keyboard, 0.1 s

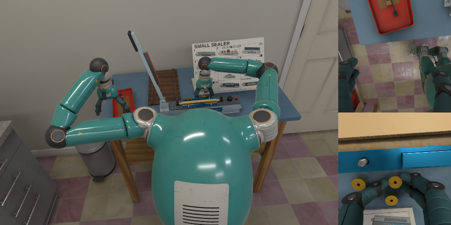R 138 807 1012, -1 100 -1, -100 -1 -4, 19, tips 0 -19 146, 12 17 147, -12 16 147. L -308 652 771, 0 100 0, 99 0 -11, 126, tips 0 75 145, 12 -74 147, -12 -74 147. Base. Camera 826, -5 66 75, 100 8 0

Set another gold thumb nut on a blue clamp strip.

R> x17 thumb 0 3 -1 index 0 -2 -1 middle 0 -2 -1
